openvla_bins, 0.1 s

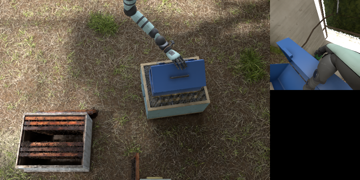R 342 -187 1923, 45 77 45, 42 26 -87, 96, tips 15 -13 123, 26 102 125, 5 106 125, -16 106 122, -40 102 103. Base. Camera 2261, -2 -36 -93

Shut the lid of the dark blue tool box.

127 126 141 119 135 126 255 128 128 128 128 129 128 128 128 128 128 128 128 128 128 128 128 128 128
